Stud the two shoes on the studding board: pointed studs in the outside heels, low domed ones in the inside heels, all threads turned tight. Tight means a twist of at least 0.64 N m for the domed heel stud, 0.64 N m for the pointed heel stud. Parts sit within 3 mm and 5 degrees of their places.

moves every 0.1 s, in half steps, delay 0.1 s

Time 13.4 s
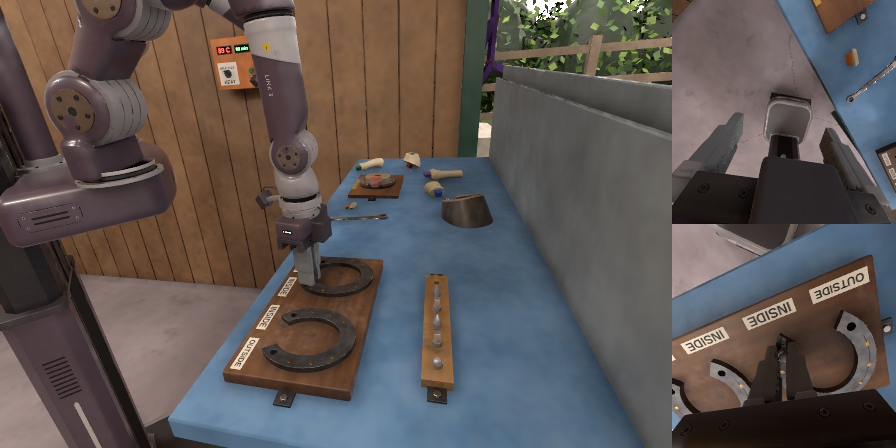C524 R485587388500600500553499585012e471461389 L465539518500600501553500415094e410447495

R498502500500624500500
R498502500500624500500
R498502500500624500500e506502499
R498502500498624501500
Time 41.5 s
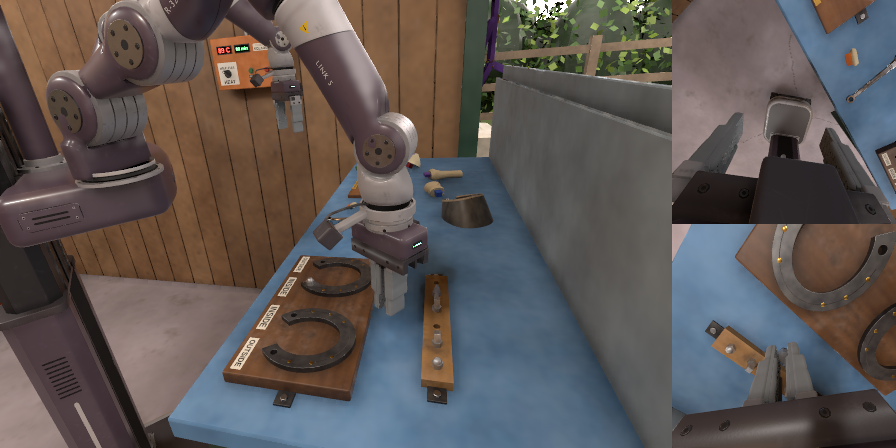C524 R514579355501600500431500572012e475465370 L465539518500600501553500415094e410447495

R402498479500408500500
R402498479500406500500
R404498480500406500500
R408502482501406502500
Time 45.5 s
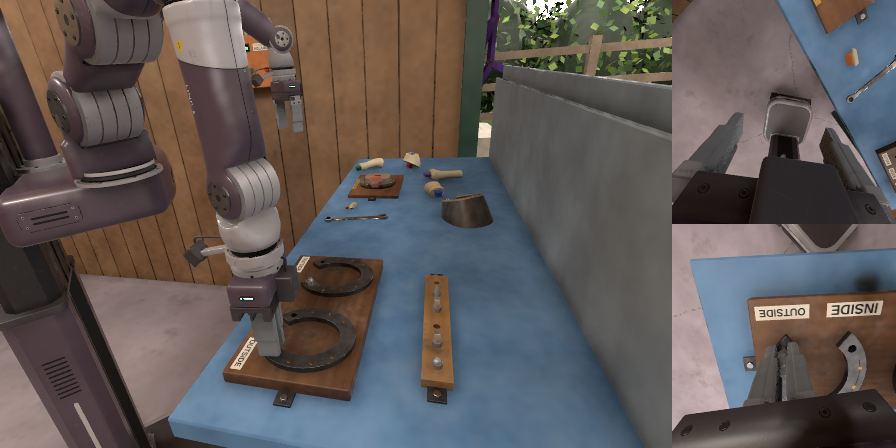C524 R474587347499600500522500598012e464461355 L465539518500600501553500415094e410447495

R501498496498622500500
R501498496498622500500
R501498496498624500500
R501498496498624500500
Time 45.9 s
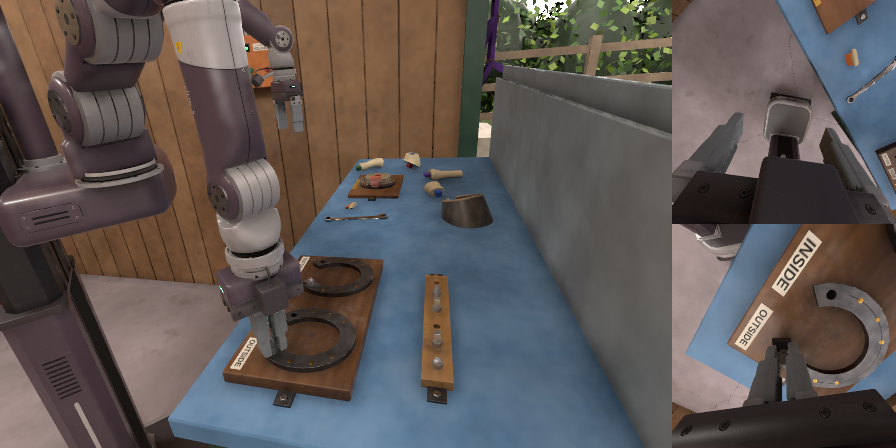C524 R474587347500600501590500545012e464461355 L465539519500600500553500415094e410447495

R499498496496622501500
R499498496496622501500
R499498496498622501500
R499498496498624500500
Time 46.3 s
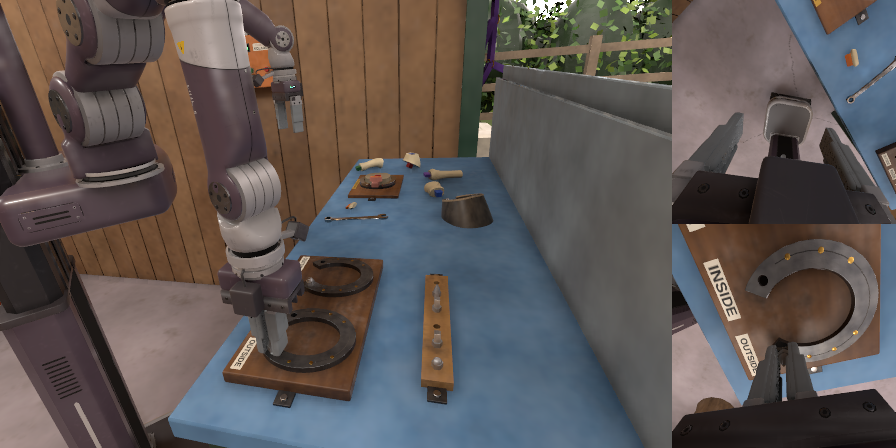C524 R474587347499600501586501449012e464461355 L466539518500600500553500415094e410447495

R499498498498624500500
R497498497498624501500
R497498497498622501500
R497498497498616501500
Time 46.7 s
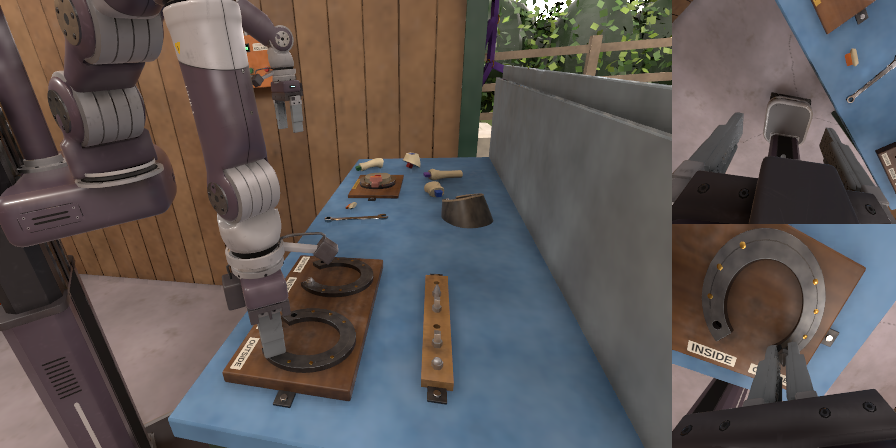C524 R475587347500600501525501403012e464461355 L466539518500600501553500415094e410447495

R497498497498604501500
R496498499498564500500
R496498499498524500500
hold
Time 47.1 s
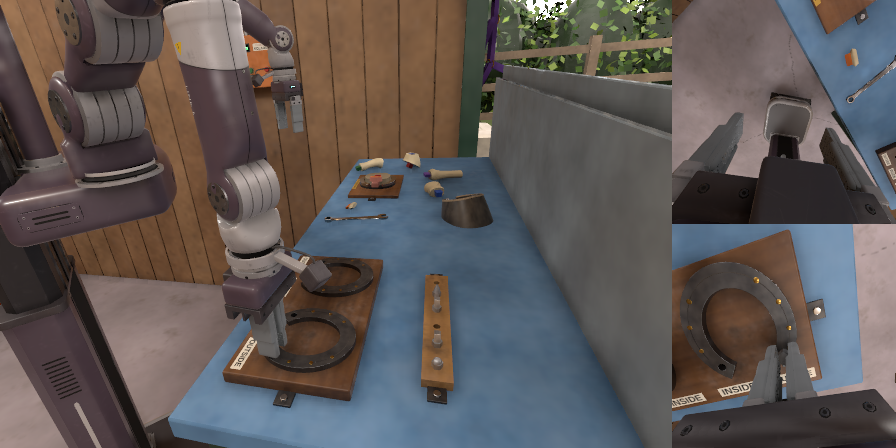C524 R475587347500600500465500406012e464461355 L466539518500600501553500415094e410447495

R496498499500500500500
hold
hold
R496498499500450500514
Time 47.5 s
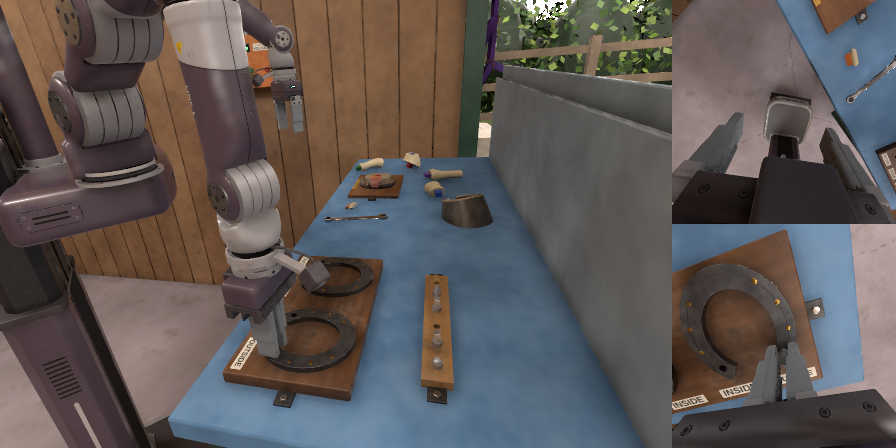C524 R475587347500600500465500406012e464461355 L466539518500600501553500415094e410447495

R496498499500400500500
R498498500500378498500
R498498500500376498500
R498498501502376499500
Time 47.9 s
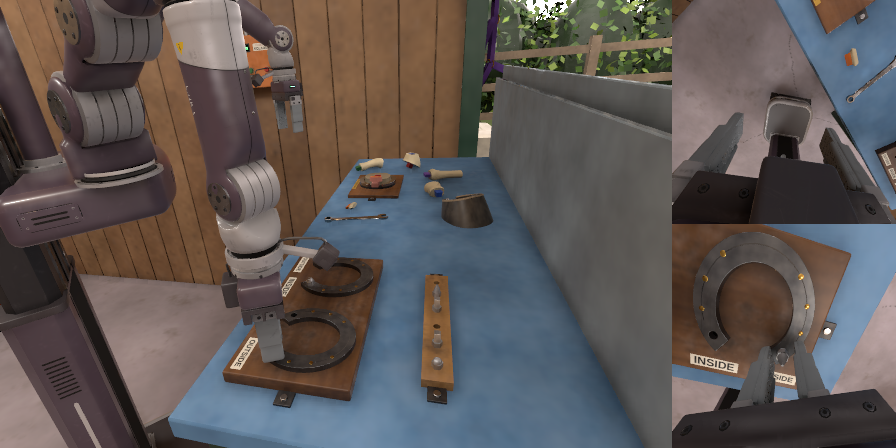C524 R475587346500600500531500405026e464461355 L466539518500600501553500415094e410447495

R498498501502378500500
R498498500500378500500
R498498500500376498500
R498498501502376499500
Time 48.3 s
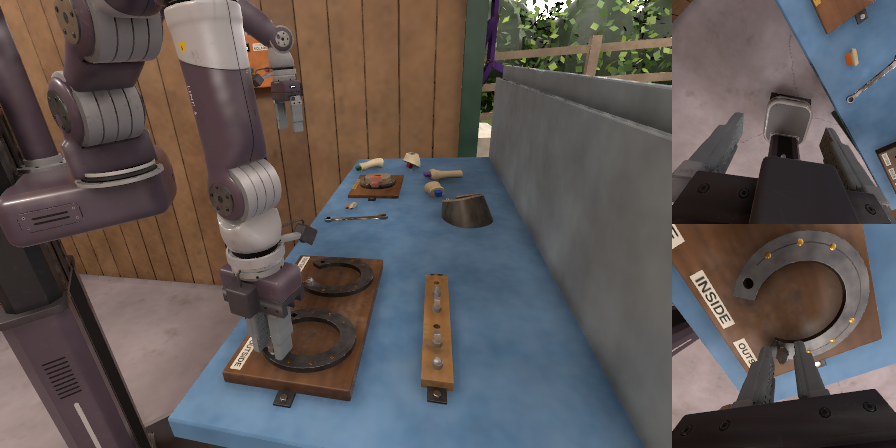C524 R475587346500600500594500465026e464461355 L466539518500600501553500415094e410447495

R498498501502378500500
R498498501502378500500
R498498501502378499500
R498498501500378498500
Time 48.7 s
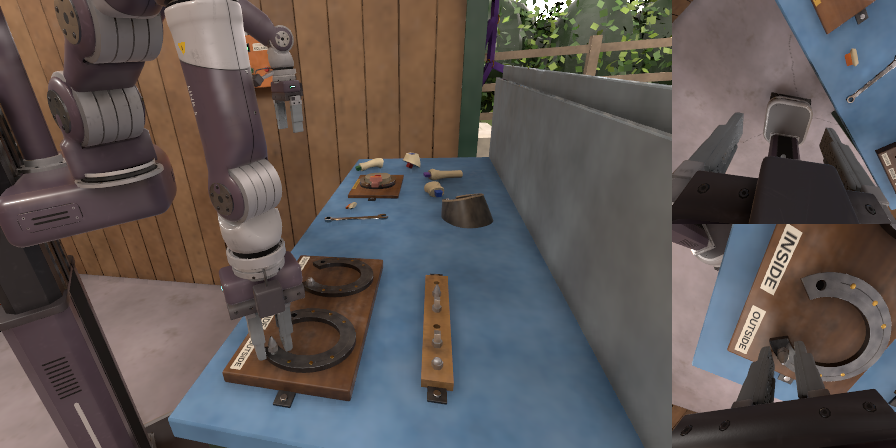C524 R475587347500600500580500559026e464461355 L466539518500600501553500415094e410447495

R498496500500376498500
R498498501500376500500
R496498501502378500500
R496498501502378499500
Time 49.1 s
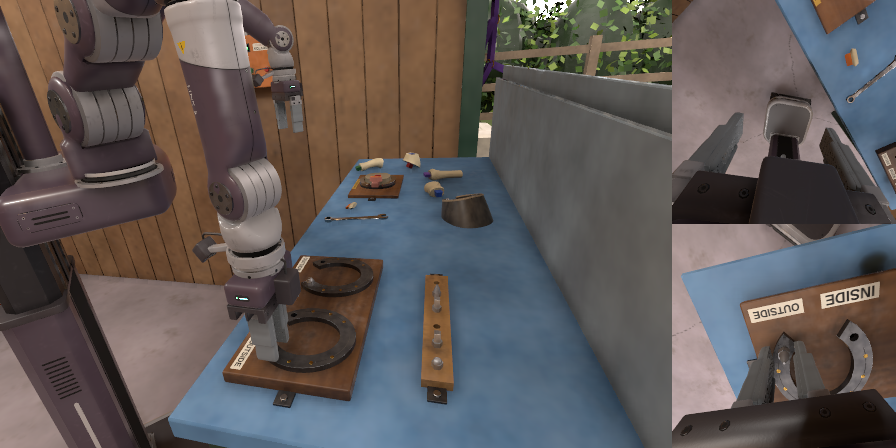C524 R475587347500600500515500599026e464461355 L465539518500600501553500415094e410447495

R498498500502376499500
R498498500500376498500
R498498501500376498500
R498498501500378498500
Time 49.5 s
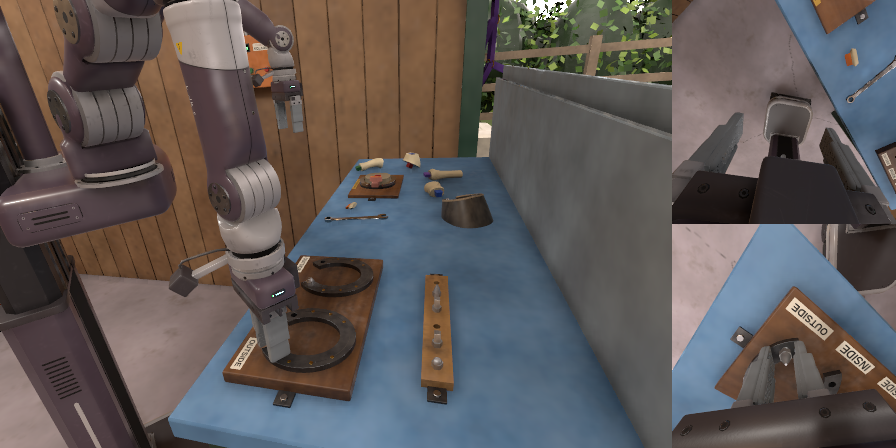C524 R475587347500600500425500566026e464461355 L466539518500600501553500415094e410447495

R498498500500380500500
R498496500500388500500
R498496500500414498474
R498498501500492498500
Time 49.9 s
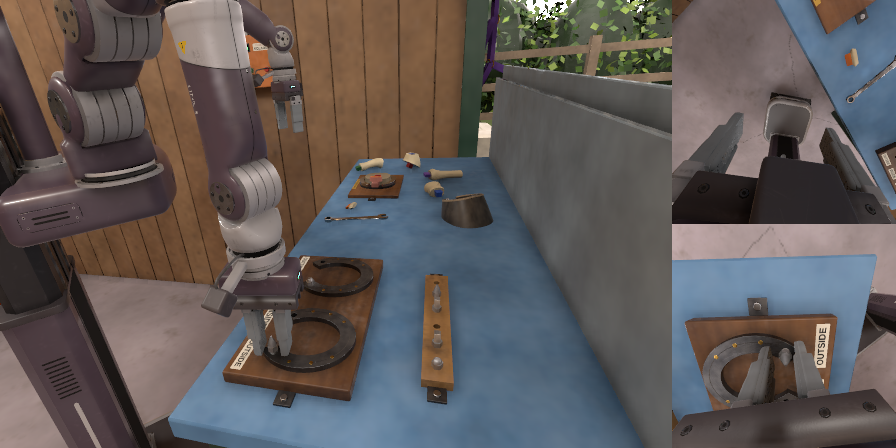C524 R475587347500600500400500500025e464461355 L466539518500600501553500415094e410447495

R498498500500572500500
R500498500498614501500
R500498500498624501500
R500498500498626500500
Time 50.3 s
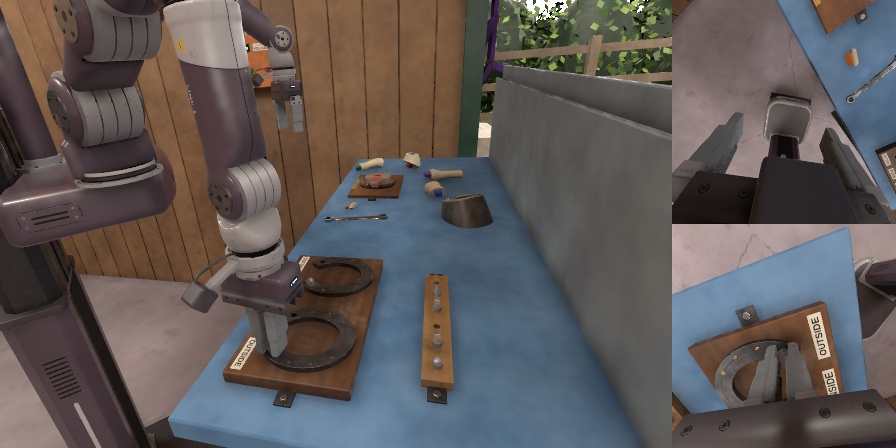C524 R474587347499600500418499557012e464461355 L466539518500600501553500415094e410447495

R500498500498626500500
R500498498498624500500
R500498498498622500500
R500498498498624500500
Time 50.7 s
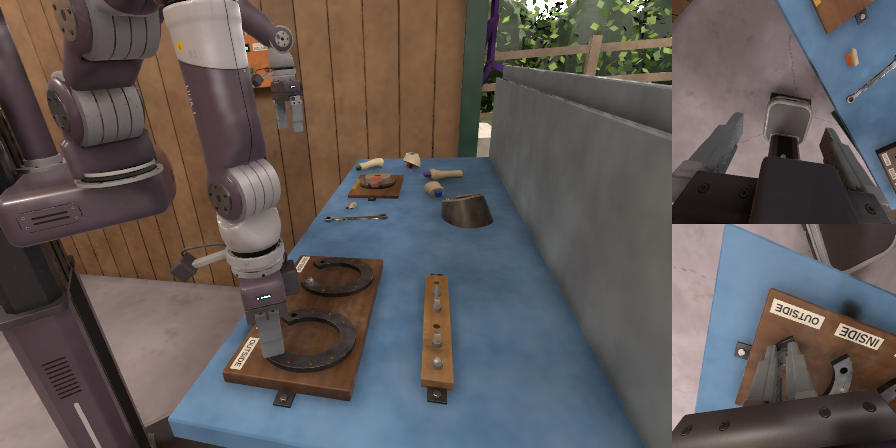C524 R474587347499600500482500598012e463461355 L465539518500600501553500415094e410447495

R500498498498624500500
R500498498498624500500
R500498498498624500500
R500498498498626500500
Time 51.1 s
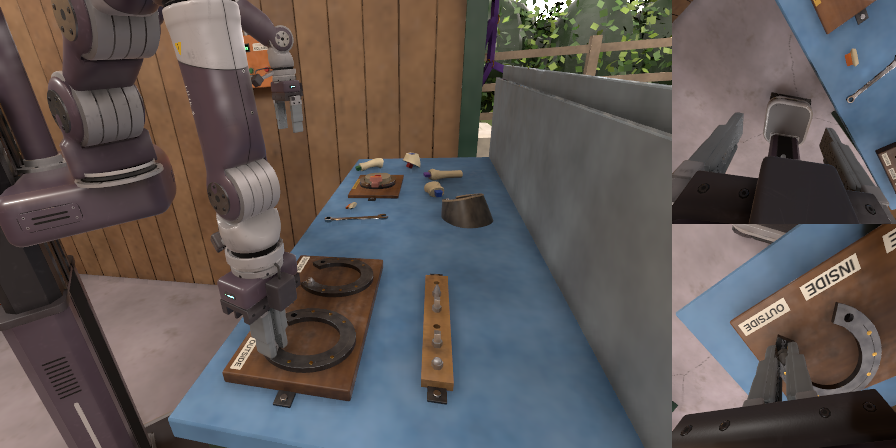C524 R474587347500600501573500569012e463461355 L465539518500600501553500415094e410447495

R500498498498624501500
R500498498498624501500
R500500498498624500500
R500498498498624500500
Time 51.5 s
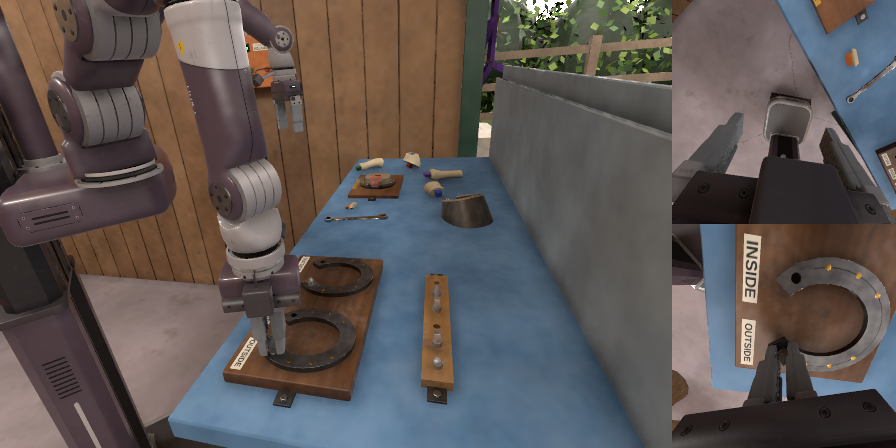C524 R474587347499600501599501486012e463461355 L465539518500600501553500415094e410447495

R499498498498624500500
R499498498496624501500
R499498498498624501500
R499498498498624500500
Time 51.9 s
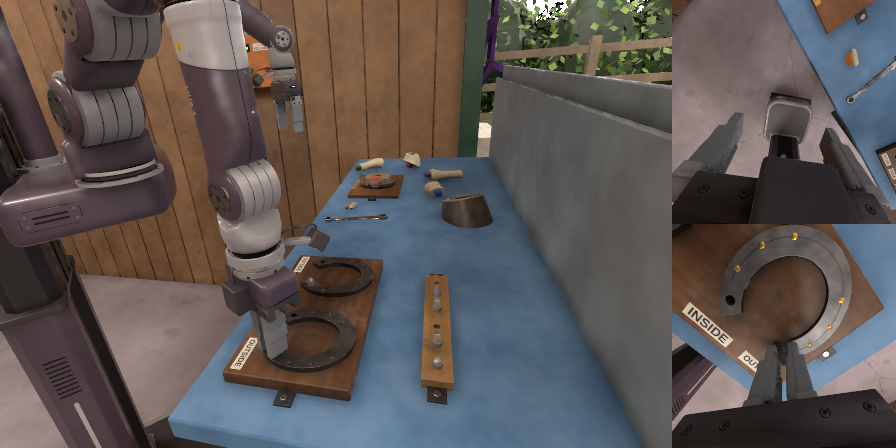C524 R474587347499600500561501421012e464461355 L466539518500600501553500415094e410447495

R499498498498624500500
R499498498498614501500
R499498498498588501514
R499498498498508500500
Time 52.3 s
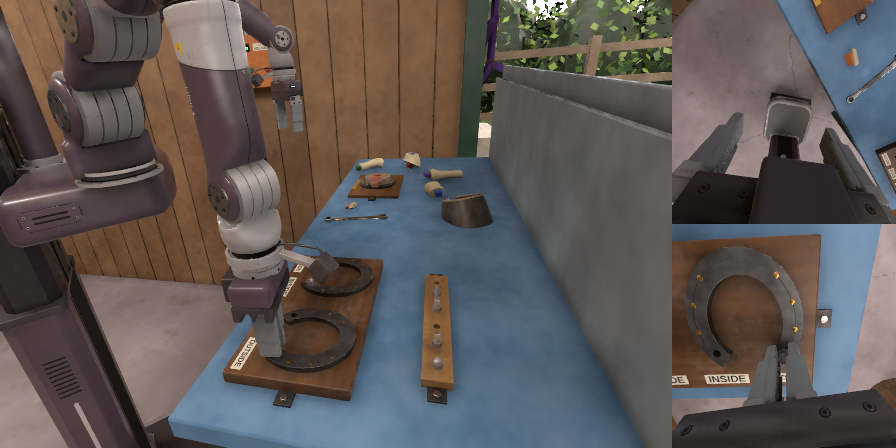C524 R475587347500600501482501402017e463461355 L466539518500600501553500415094e410447495

R498500500500428498500
R498498501500386498500
R498498501500378498500
R498498501500376500500
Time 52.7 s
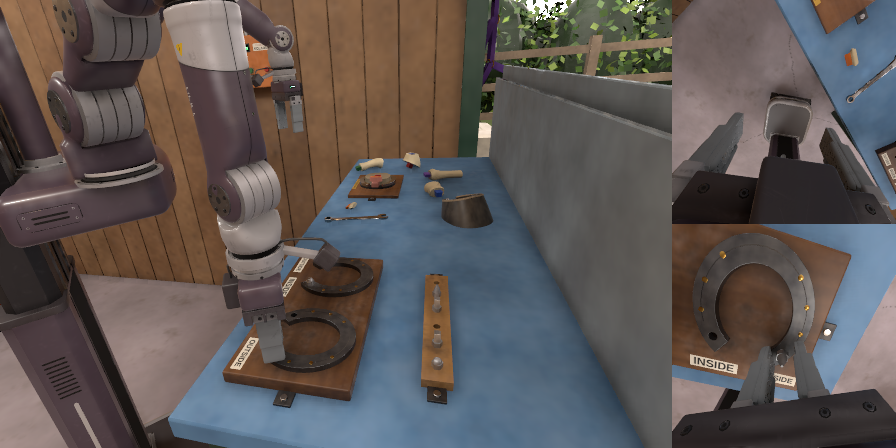C524 R475587346500600500531500405026e464462355 L466539518500600501553500415094e410447495

R498498501500376500500
R498498501502378499500
R496498501502378499500
R496498499502378499500
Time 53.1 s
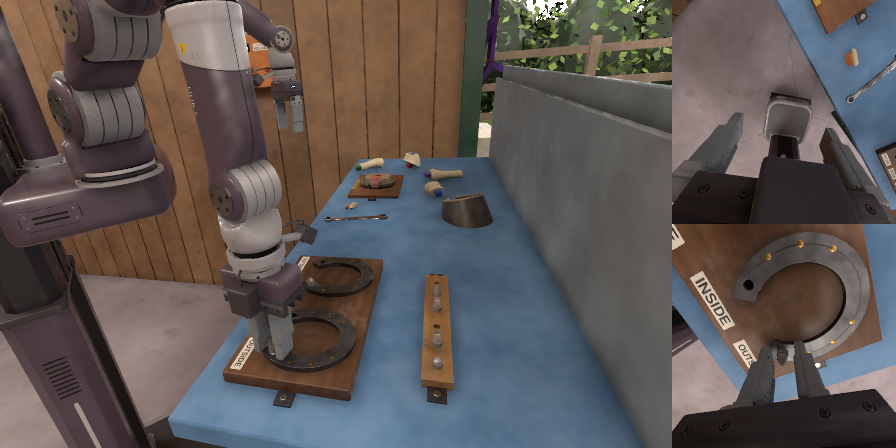C524 R475587347500600500593500464026e464462355 L466539518500600501553500415094e410447495

R498498500500376500500
R498498501500376500500
R498498501502376499500
R498498500502378499500
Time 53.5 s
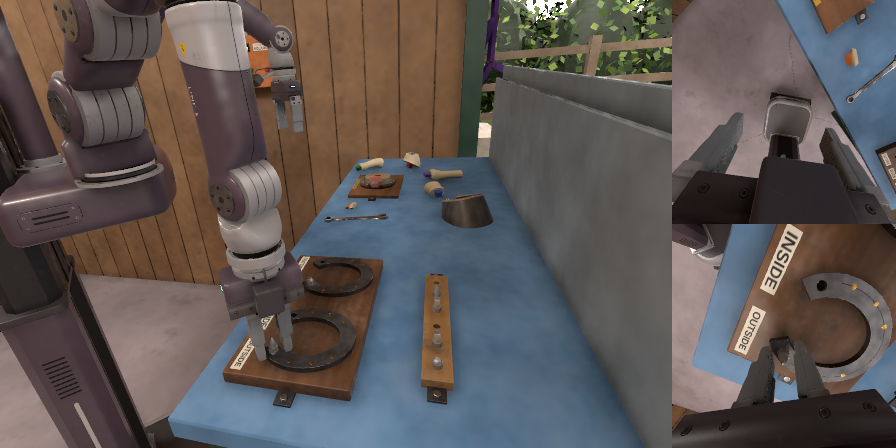C524 R475587347500600500586500551026e464462355 L466539518500600501553500415094e410447495

R498498500500378498500
R498498501500378500500
R498498501500376500500
R498498501502376499500
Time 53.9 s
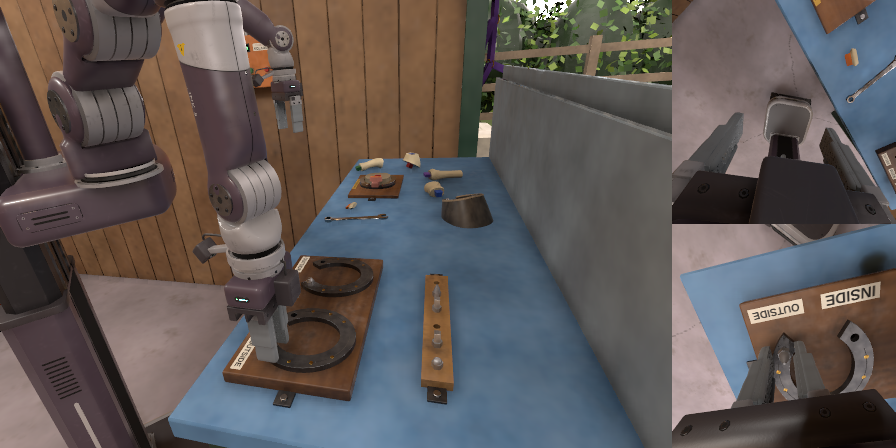C524 R475587347500600500504500600026e464462355 L465539518500600501553500415094e410447495

R496496499502378499500
R496498499500378498500
R498498500500376498500
R498498501500376500500
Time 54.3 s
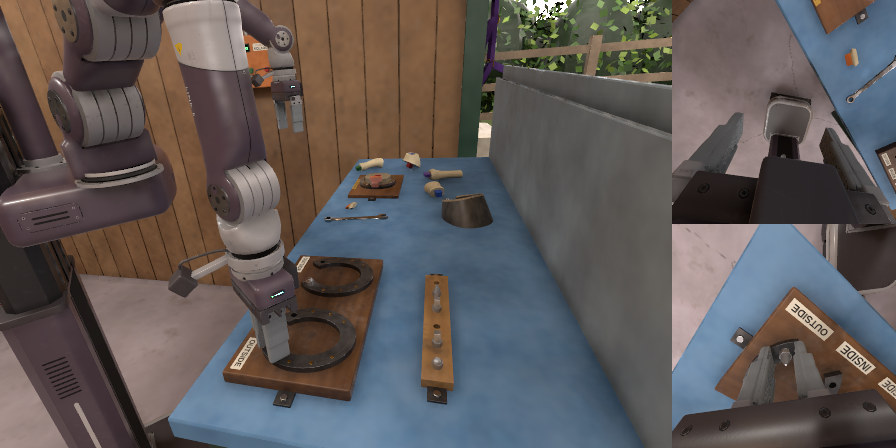C524 R475587346500600500433500574026e463461355 L466539518500600501553500415094e410447495

R498498501500378500500
R498498501500388498500
R498498500502414499474
R498498500500494500500
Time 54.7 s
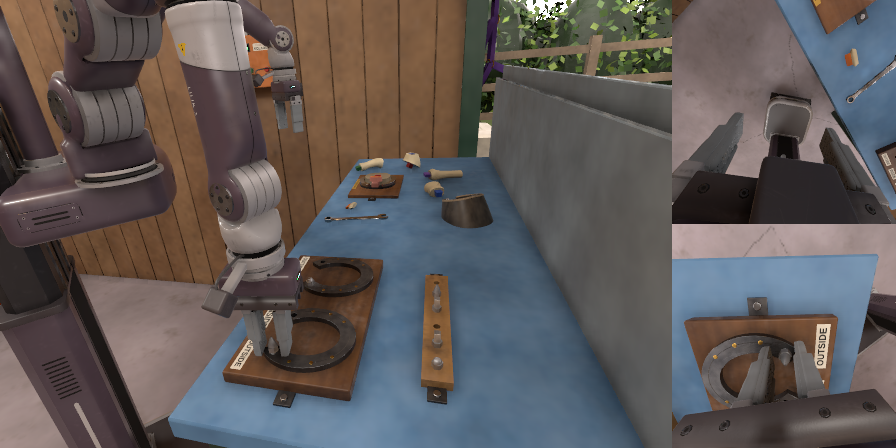C524 R475587347500600500400500494018e464462355 L466539518500600501553500415094e410447495

R498498500500574500500
R500498500498614500500
R500498500498624500500
R500498500498624501500
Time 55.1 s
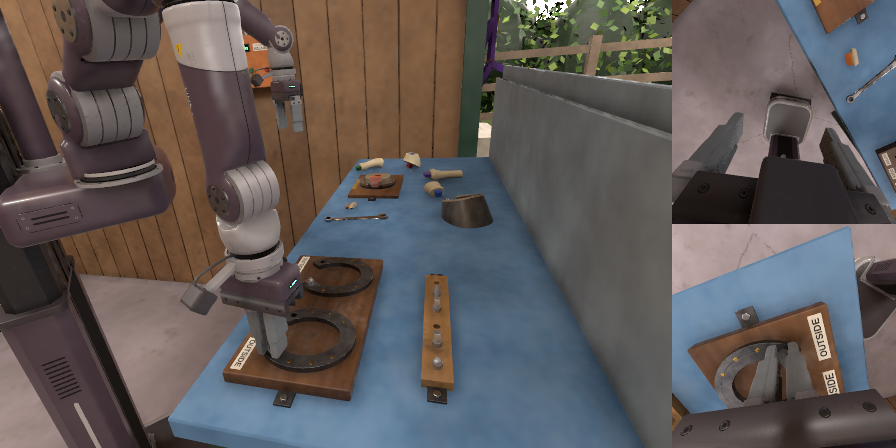C524 R474587347500600500412500547012e464462355 L465539518500600501553500415094e410447495

R500498500498626501500
R502498500498624500500
R502498500499616498500
R502498499498576500500
